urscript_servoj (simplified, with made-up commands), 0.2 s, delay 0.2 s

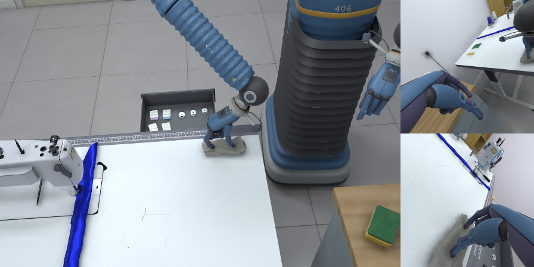R joints -37 128 26 125 75 -83 150, 585 -435 127, 2 3 -100, 9 -100 -3, 32, tips 15 8 144, 15 74 143, 6 35 79, -9 31 71. L joints 104 38 -85 127 63 -69 73, 601 -39 299, 0 -19 -98, -90 42 -8, 20, tips 16 -16 145, 15 -67 143, 6 -35 78, -9 -31 71. Torso joints 234. Camera 1383 -429 1148, -64 -6 -77, -3 100 -5
right: servoj([-0.6515, 2.2370, 0.4451, 2.1883, 1.3150, -1.4512, 2.6199])
right: rq_move(186)
right: set_thumb([0.015, 0.008, 0.144])
right: set_index([0.015, 0.074, 0.143])
right: set_middle([0.006, 0.035, 0.079])
right: set_ring([-0.009, 0.031, 0.071])
left: servoj([1.8180, 0.6553, -1.4802, 2.2114, 1.0998, -1.2077, 1.2772])
left: rq_move(210)
left: set_thumb([0.016, -0.016, 0.145])
left: set_index([0.015, -0.067, 0.143])
left: set_middle([0.006, -0.035, 0.078])
left: set_ring([-0.009, -0.031, 0.071])
set_torso([0.234])

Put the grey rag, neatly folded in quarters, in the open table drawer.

right: servoj([-0.6578, 2.2380, 0.4444, 2.1883, 1.3099, -1.4470, 2.6259])
right: rq_move(187)
right: set_thumb([0.015, 0.009, 0.144])
right: set_index([0.015, 0.074, 0.142])
right: set_middle([0.006, 0.034, 0.080])
right: set_ring([-0.009, 0.032, 0.070])
left: servoj([1.8177, 0.6542, -1.4802, 2.2101, 1.0999, -1.2077, 1.2771])
left: set_thumb([0.014, -0.016, 0.145])
left: set_index([0.015, -0.068, 0.143])
left: set_middle([0.007, -0.035, 0.080])
left: set_ring([-0.009, -0.031, 0.070])
